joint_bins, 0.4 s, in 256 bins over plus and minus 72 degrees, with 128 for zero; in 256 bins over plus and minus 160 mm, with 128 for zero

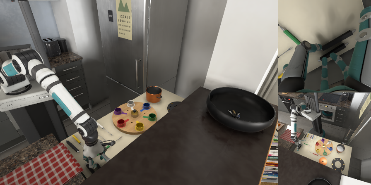R joints -29 58 73 -1 46 103, 640 324 53, 4 1 -100, 29 -96 0, 35, tips 0 -26 146, 112 -37 129, 15 21 147, -15 20 146, -113 -37 129. Torso joints 722. Base. Camera 1165 297 809, -73 40 -55, 47 88 0

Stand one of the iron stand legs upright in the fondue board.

129 130 126 128 128 133 58 128 128 128 128 128 128 128 128 128 128 128 128 129 128 129 128 128 128 128
